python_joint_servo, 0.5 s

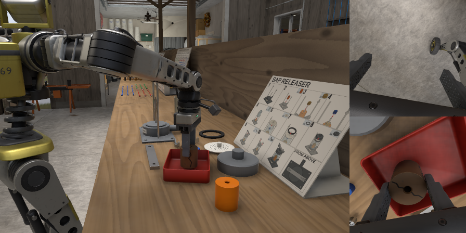R joints 93 96 -110 108 -96 75 -104, 313 -479 61, 0 0 -100, -90 -44 0, 53. L joints 63 132 -61 111 109 -92 -16, 160 553 252, 0 0 -100, 0 -100 0, 110. Torso joints 451. Base. Camera -244 -986 342, 68 70 -23, 71 -70 -1
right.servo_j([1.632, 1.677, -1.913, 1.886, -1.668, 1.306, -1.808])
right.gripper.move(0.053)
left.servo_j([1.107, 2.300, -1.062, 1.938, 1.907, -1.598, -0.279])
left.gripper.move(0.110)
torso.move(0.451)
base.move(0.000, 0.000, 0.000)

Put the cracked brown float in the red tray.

right.servo_j([1.625, 1.676, -1.918, 1.884, -1.671, 1.292, -1.807])
right.gripper.move(0.069)
